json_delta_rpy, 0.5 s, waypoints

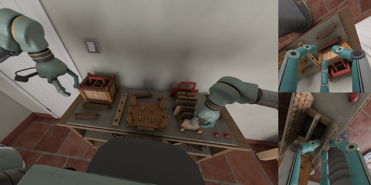R 370 -256 108, 0 0 -100, -100 0 0, 26, tips 0 -21 146, 18 10 146, -18 11 146. L 373 383 264, 0 -1 -100, 1 100 -1, 44, tips 0 30 146, 26 -15 146, -26 -15 147. Base. Camera 105 11 567, 69 9 -72, 13 -99 0

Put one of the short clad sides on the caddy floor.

{"right": {"position": {"x": -0.5, "y": 0.9, "z": 0.3}, "grip": 0.08, "thumb": {"thumb_x": 0.0, "thumb_y": 8.1, "thumb_z": 0.0}, "index": {"index_x": -5.6, "index_y": -3.0, "index_z": 0.1}, "middle": {"middle_x": 5.6, "middle_y": -3.0, "middle_z": 0.1}}, "left": {"position": {"x": -0.1, "y": 0.2, "z": 0.0}, "thumb": {"thumb_x": 0.0, "thumb_y": -0.5, "thumb_z": 0.1}, "index": {"index_x": -0.2, "index_y": 0.2, "index_z": 0.0}, "middle": {"middle_x": -0.3, "middle_y": -0.1, "middle_z": -0.1}}, "base": {"forward": 0.4, "left": -0.1, "turn_left": 0.0}}
